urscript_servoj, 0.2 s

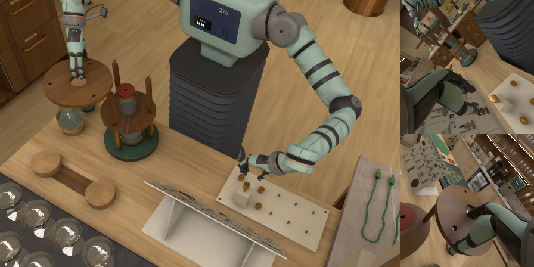R joints 65 77 -41 116 107 -83 48, 476 -224 387, 0 0 -100, 86 50 0, 69, tips 12 -1 106, 18 80 107, 4 81 105. L joints 26 66 -13 92 138 -106 -36, 421 356 230, 0 0 -100, -5 100 0, 31, tips 11 -18 104, 18 -61 105, 4 -61 105. Torso joints 311. Base. Camera 1005 438 1115, -56 -26 -79, -51 85 8
servoj([1.1328, 1.3413, -0.7161, 2.0159, 1.8661, -1.4448, 0.8449]) # right
rq_move(36) # right
set_thumb([0.012, -0.001, 0.106]) # right
set_index([0.018, 0.080, 0.107]) # right
set_middle([0.004, 0.081, 0.105]) # right
servoj([0.4593, 1.1540, -0.2316, 1.6124, 2.4011, -1.8443, -0.6287]) # left
rq_move(158) # left
set_thumb([0.011, -0.018, 0.104]) # left
set_index([0.018, -0.061, 0.105]) # left
set_middle([0.004, -0.061, 0.105]) # left
set_torso([0.311])
set_base([0.000, 0.000, 0.0000])

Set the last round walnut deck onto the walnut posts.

servoj([1.0937, 1.3621, -0.6690, 2.0386, 1.9675, -1.4161, 0.6594]) # right
rq_move(83) # right
set_thumb([0.014, 0.031, 0.105]) # right
set_index([0.018, 0.061, 0.108]) # right
set_middle([0.003, 0.066, 0.104]) # right
rq_move(159) # left
set_index([0.017, -0.061, 0.105]) # left
set_middle([0.004, -0.062, 0.105]) # left
set_base([0.000, 0.000, 0.0002])
